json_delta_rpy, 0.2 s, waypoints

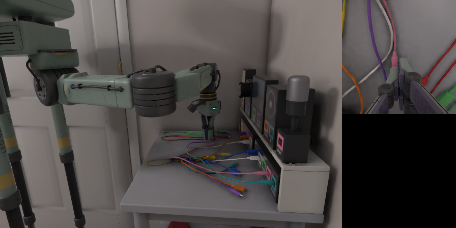R 691 198 41, 5 3 -100, -51 86 0, 0. Base. Camera 659 -620 350, -14 96 -26, 99 13 -4

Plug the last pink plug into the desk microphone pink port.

{"arm": {"position": {"x": 0.0, "y": 0.0, "z": -9.0}, "rotation": {"roll": 0.1, "pitch": -0.1, "yaw": 0.0}}, "base": {"forward": 0.2, "left": 0.0, "turn_left": 0.0}}
